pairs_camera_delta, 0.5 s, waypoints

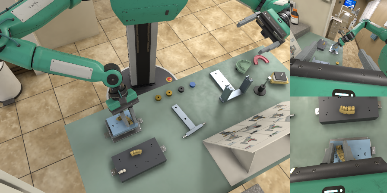R -57 98 926, 29 83 48, -85 45 -27, 23. L 359 -201 796, -87 44 -20, -48 -83 28, 110. Base. Camera 899, 0 -53 -85

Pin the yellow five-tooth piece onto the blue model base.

R: position x=+0 y=-11 z=-19 rotation rx=+0.1 ry=+1.7 rz=+2.7 | L: position x=+0 y=+0 z=+0 | base forward=+0 left=+0 turn_left=+0.0
